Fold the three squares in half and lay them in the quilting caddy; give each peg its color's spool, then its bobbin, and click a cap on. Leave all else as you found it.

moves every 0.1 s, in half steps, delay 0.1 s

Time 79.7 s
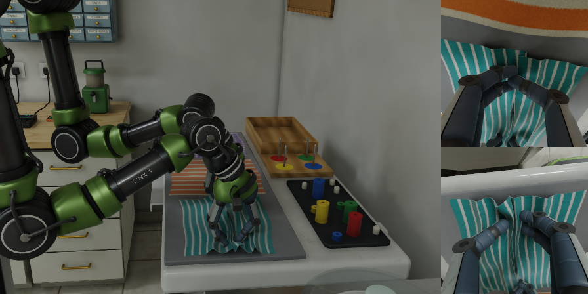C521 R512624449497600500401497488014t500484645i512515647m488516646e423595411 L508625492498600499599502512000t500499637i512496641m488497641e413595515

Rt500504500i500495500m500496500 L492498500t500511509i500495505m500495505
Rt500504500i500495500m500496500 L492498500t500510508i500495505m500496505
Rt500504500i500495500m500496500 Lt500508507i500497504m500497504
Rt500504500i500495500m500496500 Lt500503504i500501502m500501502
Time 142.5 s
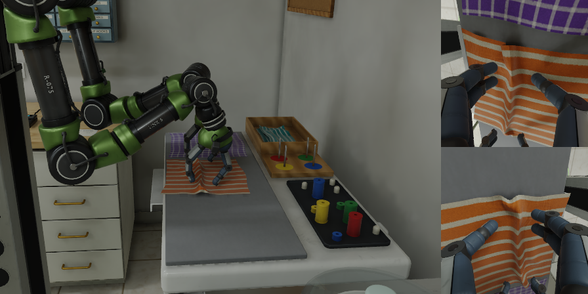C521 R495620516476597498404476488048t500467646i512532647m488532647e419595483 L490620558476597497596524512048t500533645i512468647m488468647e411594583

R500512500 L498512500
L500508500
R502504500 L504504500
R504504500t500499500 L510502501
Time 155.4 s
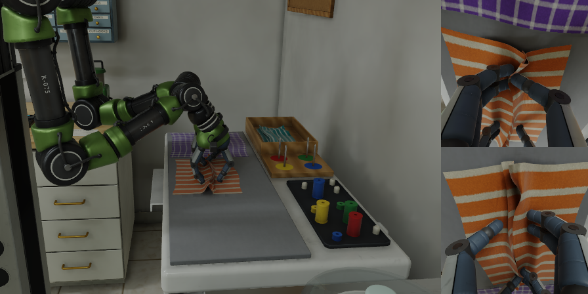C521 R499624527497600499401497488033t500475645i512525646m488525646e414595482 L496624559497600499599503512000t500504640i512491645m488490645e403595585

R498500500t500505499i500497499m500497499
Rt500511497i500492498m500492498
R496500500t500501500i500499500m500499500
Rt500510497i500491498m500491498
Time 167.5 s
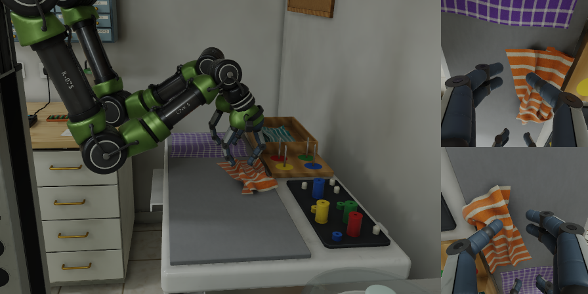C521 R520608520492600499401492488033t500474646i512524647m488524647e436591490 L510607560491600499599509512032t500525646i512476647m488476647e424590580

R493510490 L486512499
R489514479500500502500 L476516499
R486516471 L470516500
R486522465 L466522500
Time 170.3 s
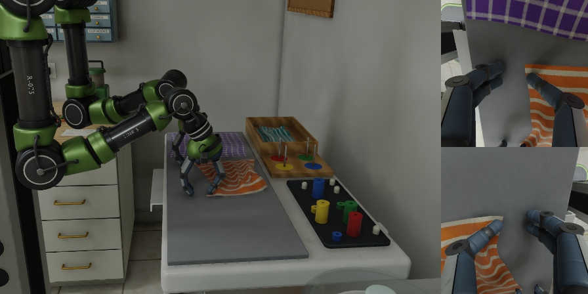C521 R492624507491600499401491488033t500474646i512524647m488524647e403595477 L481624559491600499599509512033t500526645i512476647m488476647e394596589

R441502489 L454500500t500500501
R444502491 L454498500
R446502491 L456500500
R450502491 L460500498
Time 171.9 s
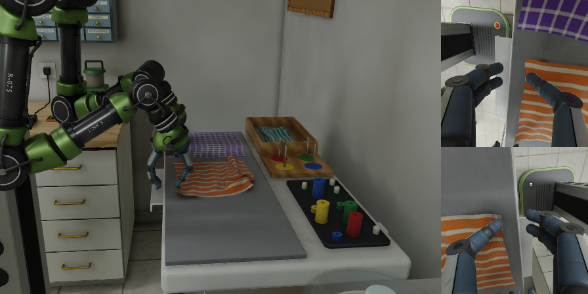C521 R473617503491600499401491488033t500474646i512524647m488524647e387593469 L466617558491600499599509512033t500526646i512476647m488476647e384595594

hold
hold
R506492502500500498500 L506494500500498500500
R516486505 L516486503
R534480510 L536480504
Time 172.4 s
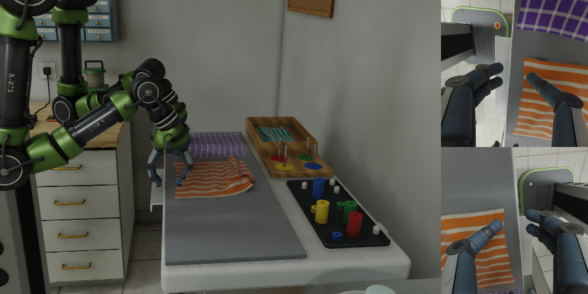C521 R473616503491600499401491488033t500474646i512524647m488524647e388593470 L467616558491600499599509512033t500526646i512476647m488476647e385595593

R549480515 L554480507
R565484518 L572484508
R577490522 L584490511
R587494525 L596496511
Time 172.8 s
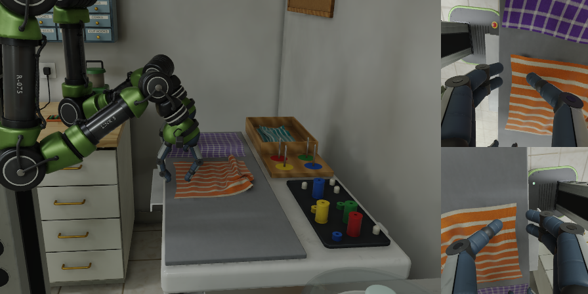C521 R480613505491600499401491488033t500474646i512524647m488524647e397595474 L474613559491600499599509513033t500526646i512476647m488476647e392596589

R593498527 L602500511
R597502527 L605504514
R597506527 L605506514
R595512525 L601512513
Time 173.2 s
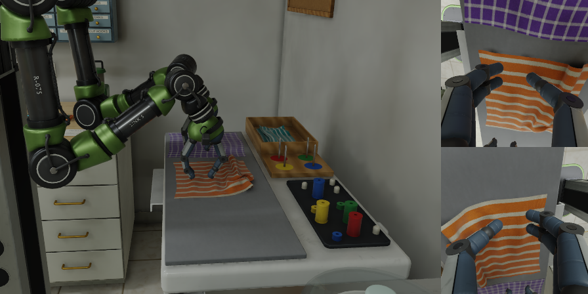C521 R495613510491600499401491488033t500474646i512524647m488524647e412595480 L491613561490600499599510513033t500526646i512476647m488476647e406595584

R589518525 L596516511
R577522522 L586522511
R565522520 L574522508
R549522513 L554524507
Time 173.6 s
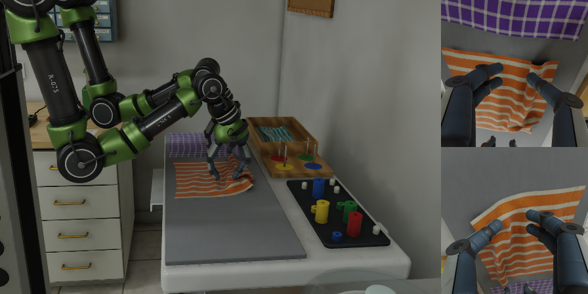C521 R511616514491600499401491488033t500474646i512524647m488524647e425594485 L508616563490600499599510513033t500526646i512476647m488476647e419592582

R534522510 L536524504
R518524505 L520524503
R508524502 L508524502
R502522500 L500520500
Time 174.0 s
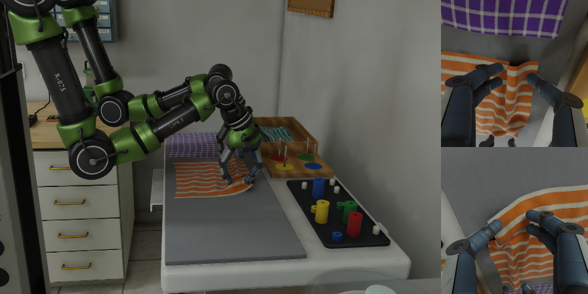C521 R518620516491600499401491488033t500474646i512524647m488524647e429593486 L516620564491600499599509513033t500526646i512476647m488476647e424591581

R498518500 L498518500
R498512500 L498512500
R498508500 L500508500
R500504494t500501500 L504504500
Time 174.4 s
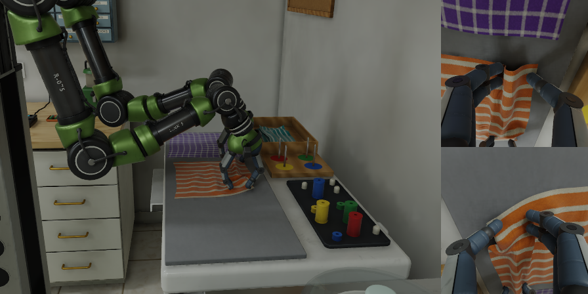C521 R519623516491600499401491488033t500474646i512524647m488524647e429593486 L516624564491600499599509513033t500526646i512476647m488476647e423591581

R505502490t500500499 L510504501
R507502484 L516504503
R511500481t500500499 L522502503
R513500477 L526500505
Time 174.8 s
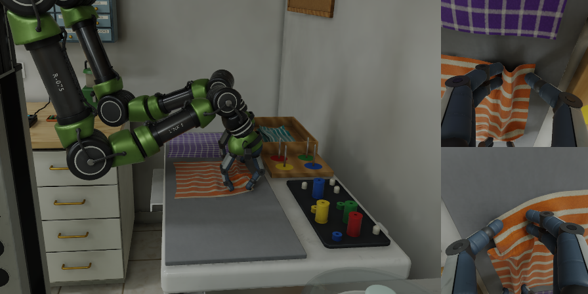C521 R519624515492600499401491488032t500475645i512524647m488524647e429593486 L518624564491600499599509513030t500523645i512476647m488476647e424590581

R513498475 L530500504t500503501
R513498475 L528500504t500504501
R513498477t500499501 L526500503
R511500481 L524500503t500505501
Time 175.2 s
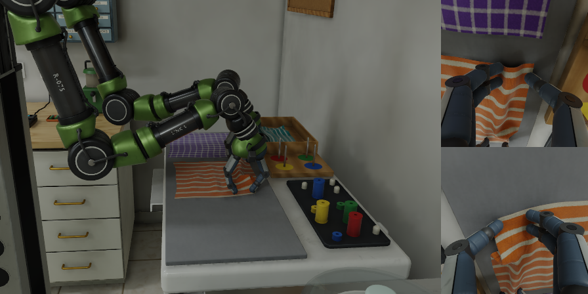C521 R522624511491600499401491488032t500475645i512524647m488524647e430593485 L522624565491600499599509513030t500523645i512476647m488476647e428589581

R509498482 L520500503
R505496490 L514498503
R502492494 L506494500t500504501
R500484498 L502486500
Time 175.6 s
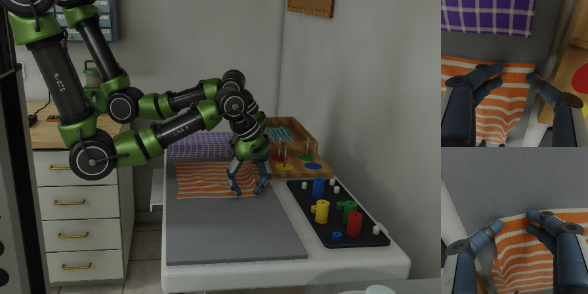C521 R524624508491600499401491488033t500475645i512524647m488524647e431592485 L526624566491600499599509513032t500525645i512476647m488476647e431588581

R498474500 L496474500t500503500
R492464504 L490462497t500499500
R486458507 L482456495
R481458511 L474458493t500497500
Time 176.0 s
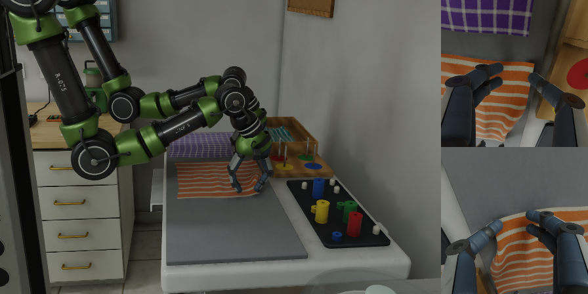C521 R524620508491600499401491488033t500474646i512524647m488524647e432592485 L526621565491600499599509513036t500529646i512476647m488476647e432587580

R479464513 L468466490
R483476511 L474478493
hold
hold
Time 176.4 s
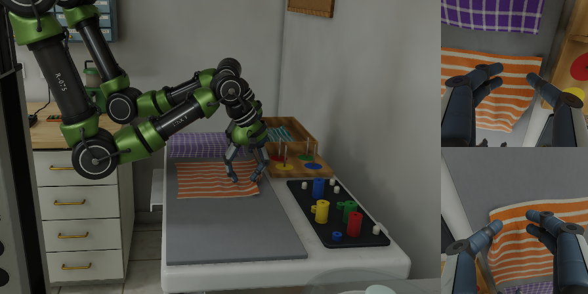C521 R521614510492600499401492488033t500474646i512524647m488524647e432592486 L522615564491600499599509513033t500526646i512476647m488476647e430588580

hold
hold
R494500502t500499500i500501500m500501500 L490500495t500501500i500499500m500499500
R488504505t500498500i500503500m500503500 L478504493t500502500i500497500m500498500
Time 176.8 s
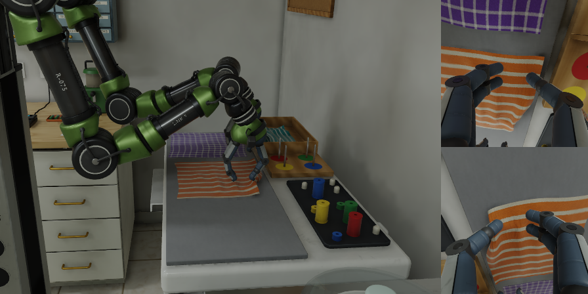C521 R520614510491600499401491488033t500474646i512524647m488524647e432592486 L522614564491600499599509513033t500526646i512476647m488476647e430588580

R477508509500500502500 L461508486500500502500
R469512512t500497500i500503500m500503500 L449512481t500503500i500497500m500497500
R465516514500500504500 L441514477500502504500
R465520516498500504500 L439516477500502504500
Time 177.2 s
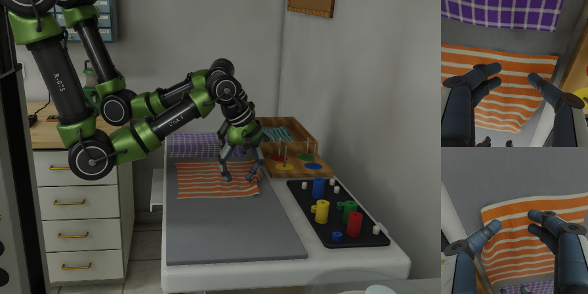C521 R516616512490600499401490488039t500471646i512528647m488527647e429593485 L514616561490600499599510512039t500529646i512473647m488473647e424590580

R471522514 L447520479
R477524511500500504500 L459524486500500504500
R486524507 L476524491
R494524504 L488522495
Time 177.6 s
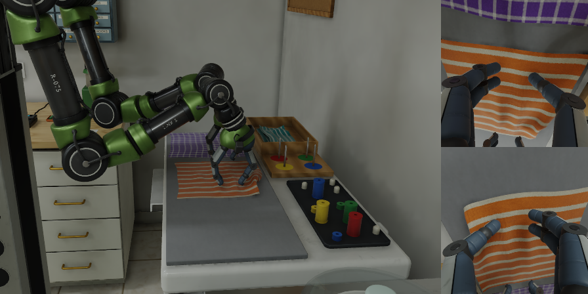C521 R512619513488599498401488488040t500471646i512528647m488528647e426594485 L507619558488599499599512512040t500529646i512472647m488472647e419592580

R498520502 L496520498
R498516500 L498516500
R498512500 L498512502
R496508500 L496508502
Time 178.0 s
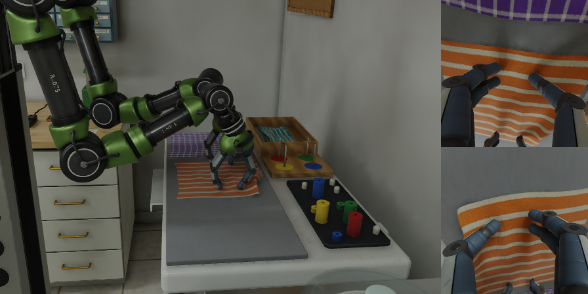C521 R512623514488599499402488488040t500471646i512528647m488528647e425594485 L507623558488599499598512512040t500529646i512472647m488472647e418592581

R494504500 L494504500
R490504497 L490502499
R484502497 L484502499t500499499
R480502497t500501500 L480502499
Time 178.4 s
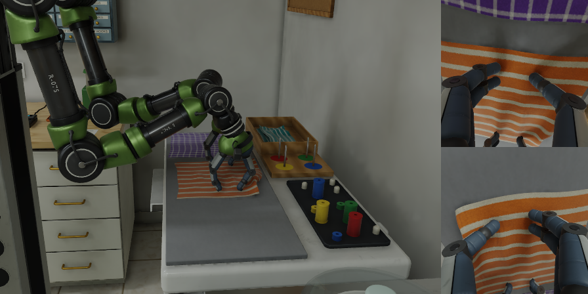C521 R512623514489599499401488488041t500470646i512528647m488528647e424594484 L506623558488599499599512512041t500530646i512472647m488472647e417592581

R478504497 L478502497
R476504497t500503500 L476500497
R474504497 L476500497
R472504496t500504500 L476500497
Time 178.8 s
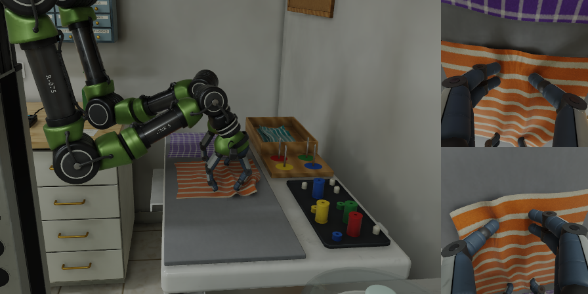C521 R509623513489599499401489488042t500469646i512528647m488528647e422594484 L503624557488599499599512512040t500529645i512472647m488472647e415593581

R472504496t500505499m500500499 L476500497
R474504497 L478500497
R474502499 L478500499
R476502499t500504500 L478500499t500499501
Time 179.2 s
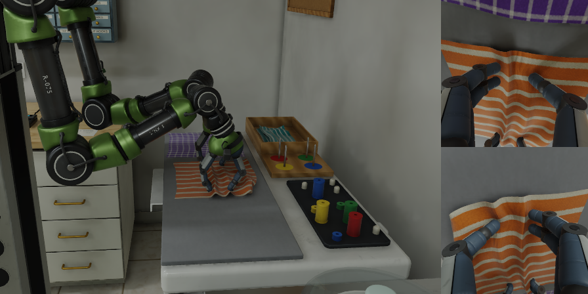C521 R505623513489599499401489488040t500470645i512528647m488528646e418595482 L499624557488599499599512512040t500529645i512472647m488472647e412594582

R478502499 L480500499
R482502497 L484500497
hold
hold
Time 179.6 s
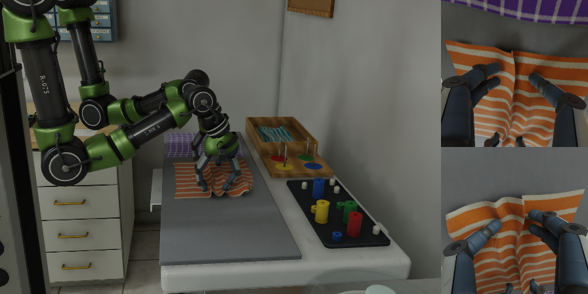C521 R502623513489599499401489488039t500472645i512528647m488528646e416595482 L497623557488599499599512512040t500530646i512472647m488472647e409594583

Rt500502500 L496502500
R496502500
Rt500501500
hold
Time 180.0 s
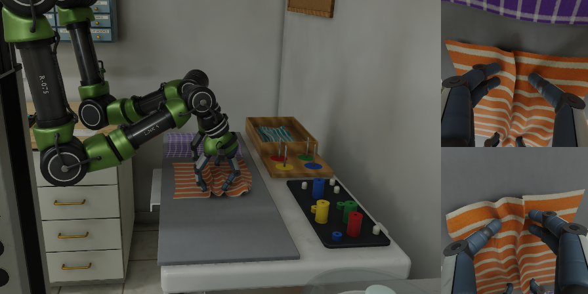C521 R502623512489599499401489488039t500472645i512528647m488528646e415595481 L496623556488599499599512512039t500528646i512472647m488472647e409594583

R496502500 Lt500500499
hold
hold
Rt500500499 Lt500501500
R496500500 L500498502
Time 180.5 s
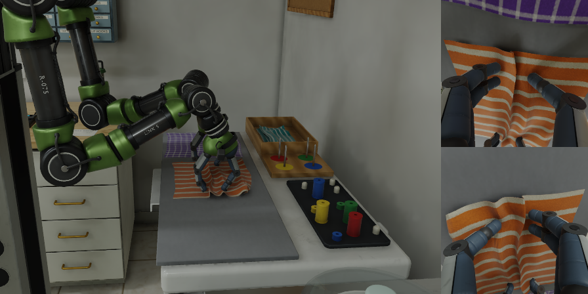C521 R502623512488599499401488488039t500472645i512528647m488528646e415595481 L496624556488599499599512512038t500528645i512472647m488472647e409594583

R496498500498500502500t500502500i500497500m500498500 L500494502t500498501i500503500m500503500
R498490500t500506499i500495499m500496499 L502488502t500495499i500506498m500506498
R498484500t500514497i500489497m500490498 L500482502498500500500t500487497i500512497m500512497
R496480500t500523491i500481494m500482495 L498480500t500477491i500520494m500520494
